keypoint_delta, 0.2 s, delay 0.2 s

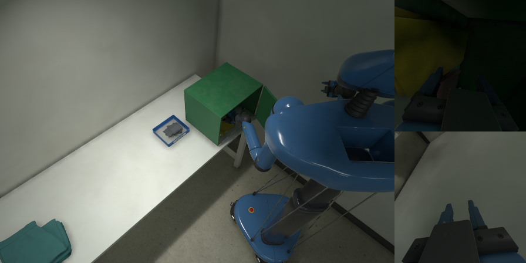R 794 1030 1108, -5 58 81, -3 -81 58, 38. L 186 1314 1124, -57 50 65, -32 -87 38, 80. Base. Camera 2270, 0 80 59, 100 0 0

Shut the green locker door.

R500500500 L509500492500495504502504501 B500500500
